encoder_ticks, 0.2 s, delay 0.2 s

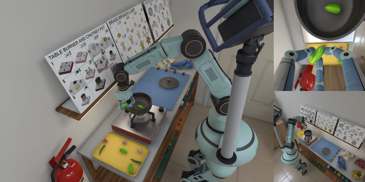R joints -24 21 92 -9 59 -117, 482 191 1071, 8 -7 -99, -83 55 -10, 21, tips 0 -20 146, 17 10 145, -14 8 145. Torso joints 292. Base. Camera 23 810 1791, 40 -67 -62, -88 -47 -7
1770,2287,3091,1941,2719,711,21,0,-20,146,17,10,145,-14,8,145,292,0,0,2048

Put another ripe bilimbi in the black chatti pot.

1878,2216,3208,1920,2651,624,6,0,-7,141,10,-1,141,-14,1,143,292,0,0,2048
